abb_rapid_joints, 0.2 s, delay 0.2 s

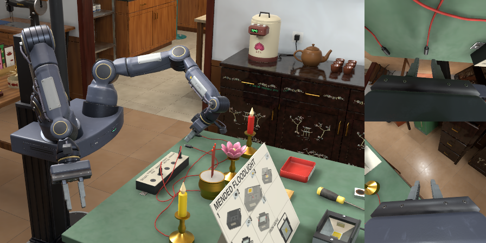R joints 28 21 -18 101 106 -6 70, 447 -606 957, 46 -48 -74, -73 -69 0, 28. L joints 20 71 39 66 130 -98 25, 477 199 830, -57 5 -82, -10 -100 0, 32. Torso joints 520. Base. Camera 1153 -1553 1722, -35 85 -40, 92 39 2
T_ROB_R: MoveAbsJ [28.4,21.2,-18.0,101.4,106.1,-6.5,69.6], vmax, fine, tool0;
T_ROB_R: g_MoveTo 28.3;
T_ROB_L: MoveAbsJ [19.9,70.9,38.8,66.0,130.5,-98.4,24.7], vmax, fine, tool0;
T_ROB_L: g_MoveTo 31.7;
Set_torso [519.6];
Set_base [0.0,0.0,0.0];

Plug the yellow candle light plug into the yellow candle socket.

T_ROB_L: MoveAbsJ [20.3,74.3,37.5,64.6,128.8,-95.9,23.9], vmax, fine, tool0;
Set_base [0.2,-0.1,0.0];
